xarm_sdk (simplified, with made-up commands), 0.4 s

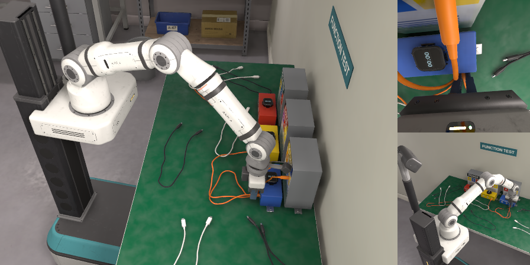R 693 -190 29, -1 0 -100, 14 -99 -1, 9. Base. Camera 719 -1058 1090, -17 71 -68, 97 23 0
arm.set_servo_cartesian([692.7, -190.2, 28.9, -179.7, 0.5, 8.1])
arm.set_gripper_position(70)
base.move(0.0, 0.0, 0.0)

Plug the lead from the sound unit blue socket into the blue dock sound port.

arm.set_servo_cartesian([697.6, -190.3, 28.5, -180.2, -0.6, 8.1])
arm.set_gripper_position(1)
base.move(0.3, 0.0, 0.0)
